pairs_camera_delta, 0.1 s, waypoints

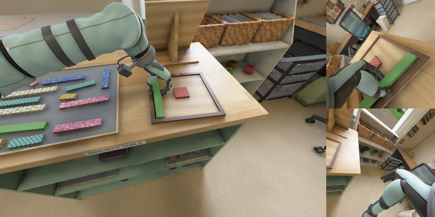R 334 7 133, -10 64 76, 56 -59 58, 81, tips 13 -10 103, 18 89 104, 3 90 105. L -19 -56 415, -18 60 78, -97 0 -23, 21, tips 12 -22 105, 17 -55 105, 3 -56 105. Base. Camera 1091, 0 -64 -77

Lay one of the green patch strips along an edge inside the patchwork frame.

R: position x=+0 y=+0 z=+0 rotation rx=+0.0 ry=+0.1 rz=+0.0 | L: position x=-2 y=+2 z=+3 rotation rx=-2.6 ry=+0.1 rz=+0.0 grip=+4 thumb thumb_x=+0 thumb_y=+3 thumb_z=+0 index index_x=+0 index_y=-2 index_z=+0 middle middle_x=+0 middle_y=-2 middle_z=+0 | base forward=+0 left=+0 turn_left=+0.0
